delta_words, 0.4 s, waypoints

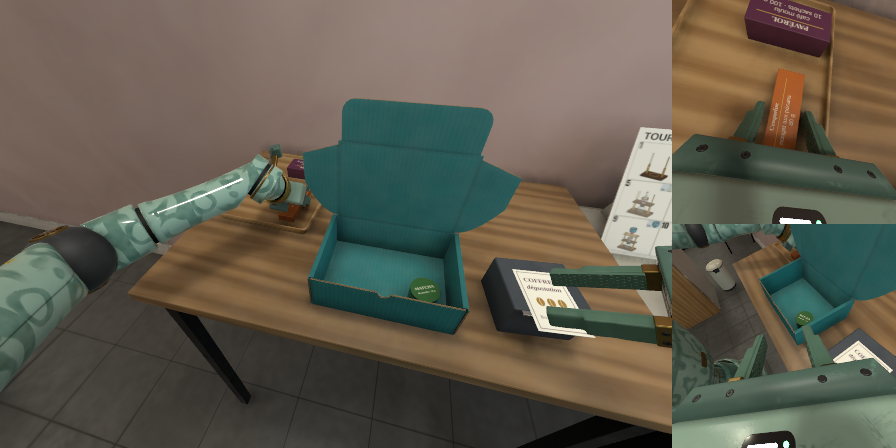R 251 258 166, -69 56 46, 56 0 83, 50. L -106 430 574, 19 72 66, 96 0 -28, 52. Base. Head 14 42. Camera 454, 0 67 74, 100 0 0

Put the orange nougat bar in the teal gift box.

R right 0 L down 2 close 6 B500500500 E500500
